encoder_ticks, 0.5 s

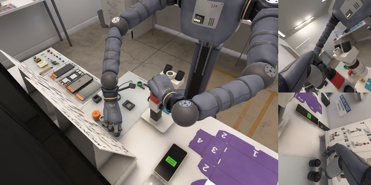R joints 73 24 -89 58 82 -37 -27, 721 -116 78, 21 -14 -97, 56 83 0, 38, tips 15 20 125, 24 73 126, 6 74 125, -10 40 66, -21 39 60. L joints 73 15 -62 48 134 -96 -92, 557 4 265, -27 -51 -82, 50 65 -57, 0, tips 21 -44 80, 18 -48 124, 6 -44 74, -10 -40 66, -22 -39 60. Torso joints 741. Base. Camera 942 232 754, -50 -42 -75, -59 80 -5
2880,2318,1034,2706,2976,1626,1745,38,15,20,125,24,73,126,6,74,125,-10,40,66,-21,39,60,2876,2218,1339,2597,3578,955,999,0,21,-44,80,18,-48,124,6,-44,74,-10,-40,66,-22,-39,60,741,0,0,2048

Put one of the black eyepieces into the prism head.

2843,2289,1026,2645,2999,1668,1699,22,15,29,125,24,63,126,6,65,125,-10,41,66,-21,39,59,2874,2218,1339,2597,3577,955,998,0,22,-45,81,18,-47,125,6,-43,74,-10,-40,66,-22,-39,60,742,0,0,2048
